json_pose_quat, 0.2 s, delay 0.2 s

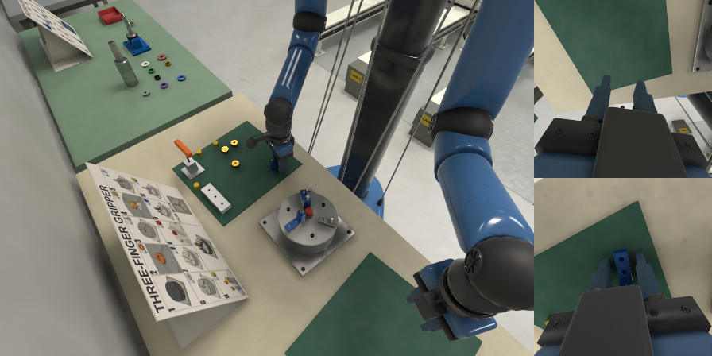R 321 -94 19, 0 0 -100, 29 96 0, 36. L 490 426 223, 0 0 -100, -48 -88 0, 35. Base. Camera 730 321 763, -37 -44 -82, -72 69 -5
{"right": {"position": [0.321, -0.094, 0.019], "rotation": [0.001, -0.147, -0.989, -0.002], "gripper": 0.036}, "left": {"position": [0.490, 0.426, 0.223], "rotation": [0.001, 0.968, -0.249, 0.001], "gripper": 0.035}, "base": [0.000, 0.000, 0.000]}

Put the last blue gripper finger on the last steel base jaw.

{"right": {"position": [0.321, -0.093, 0.019], "gripper": 0.012}}
